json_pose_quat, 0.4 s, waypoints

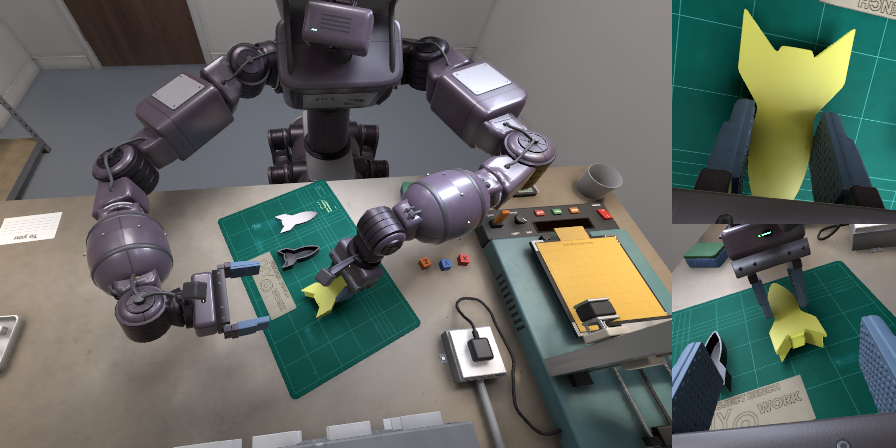R 808 -213 128, -16 96 -21, 99 17 0, 94. L 772 -57 46, 18 -41 -89, -92 -40 -1, 40. Camera 1021 -121 682, -53 10 -84, 11 99 4
{"right": {"position": [0.808, -0.213, 0.128], "rotation": [0.480, -0.502, -0.593, -0.406], "gripper": 0.094}, "left": {"position": [0.772, -0.057, 0.046], "rotation": [0.123, 0.813, -0.535, 0.194], "gripper": 0.040}}

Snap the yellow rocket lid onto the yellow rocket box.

{"right": {"position": [0.808, -0.213, 0.130], "rotation": [0.480, -0.502, -0.594, -0.407]}, "left": {"position": [0.772, -0.057, 0.049], "rotation": [0.122, 0.813, -0.535, 0.194], "gripper": 0.001}}
